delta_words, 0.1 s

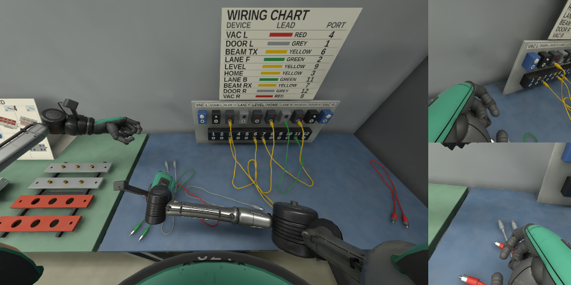R -233 520 259, -52 84 11, 21 0 98, 11, tips 17 28 106, 17 66 108, 7 43 74, -10 40 66, -22 39 60. L -290 379 393, 73 65 -21, -24 -5 -97, 11, tips 17 -28 106, 17 -66 108, 6 -43 74, -10 -40 66, -22 -39 60. Base. Head 0 45. Camera 595, 0 72 70, 100 0 0

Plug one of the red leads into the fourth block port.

R left 11 down 27 ccw 1 open 1t500500500i500500500m500500500r500500500l500500499 L right 0 open 1t500501500i500500500m500500500r500500500l500500500 E500499
